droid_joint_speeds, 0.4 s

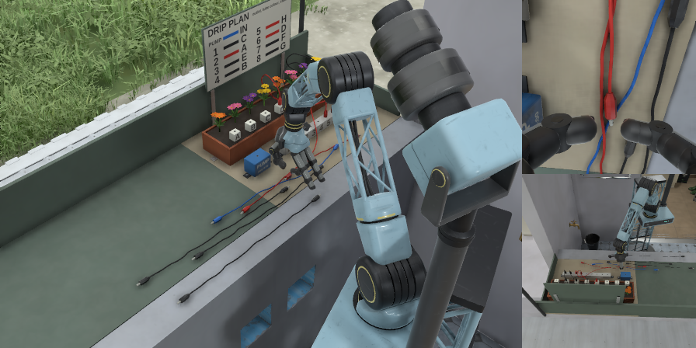R joints 42 38 -4 97 10 48 140, 559 -466 953, 3 10 -100, -98 21 -1, 22, tips 0 -24 158, 30 122 159, 0 22 160, -30 124 157. Torso joints 517. Camera -88 957 2276, 36 -67 -65, -88 -47 0

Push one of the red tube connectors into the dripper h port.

[0.03, 0.07, 0.00, 0.00, 0.03, -0.08, 0.10, 0.85, 0.000, 0.000, 0.000, 0.000, 0.000, 0.000, 0.000, 0.000, 0.000, 0.000, 0.000, 0.000, -0.002]
